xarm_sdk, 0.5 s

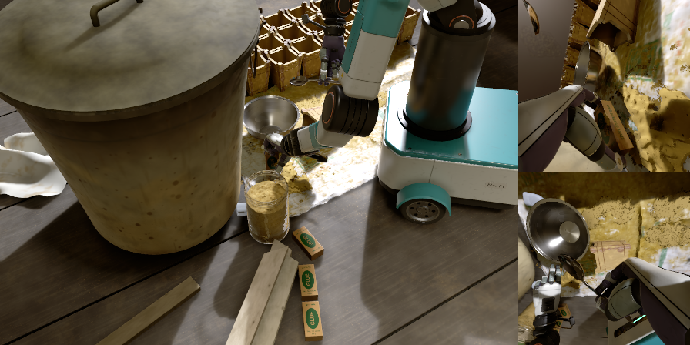R 318 -106 226, 3 95 -30, -10 -30 -95, 0, tips 16 41 120, 25 54 121, 6 55 122, -8 29 64, -17 31 56. L 440 93 53, 47 16 -87, -30 95 1, 87, tips 15 8 122, 24 -93 122, 6 -95 124, -8 -29 67, -17 -31 59. Camera 182 1193 1204, 18 -67 -72, -98 -22 -4
right.set_servo_cartesian([318.1, -105.7, 226.1, -107.5, 5.0, -3.3])
right.set_gripper_position(0)
right.move_thumb(15.6, 41.5, 120.4)
right.move_index(24.5, 54.1, 120.6)
right.move_middle(6.3, 55.0, 122.2)
right.move_ring(-7.9, 29.0, 64.0)
right.move_little(-17.2, 30.9, 56.3)
left.set_servo_cartesian([439.8, 92.9, 53.2, 179.2, 29.7, -163.0])
left.set_gripper_position(795)
left.move_thumb(14.7, 8.3, 121.7)
left.move_index(24.3, -92.8, 121.6)
left.move_middle(6.0, -94.7, 123.5)
left.move_ring(-8.2, -29.5, 66.6)
left.move_little(-17.0, -30.6, 59.1)

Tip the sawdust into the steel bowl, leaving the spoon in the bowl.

right.set_servo_cartesian([318.0, -105.7, 226.2, -107.5, 4.9, -3.3])
right.move_thumb(16.8, 51.6, 116.1)
right.move_index(21.8, 45.8, 117.9)
right.move_middle(6.1, 51.1, 120.4)
right.move_ring(-8.2, 29.2, 63.1)
right.move_little(-17.0, 31.0, 57.4)
left.set_servo_cartesian([469.3, 146.6, 44.7, 178.5, 29.0, -145.3])
left.set_gripper_position(660)
left.move_thumb(15.6, -2.5, 122.7)
left.move_index(23.3, -81.6, 122.8)
left.move_middle(6.0, -94.9, 123.5)
left.move_ring(-8.0, -29.9, 64.7)
left.move_little(-16.0, -30.7, 59.9)
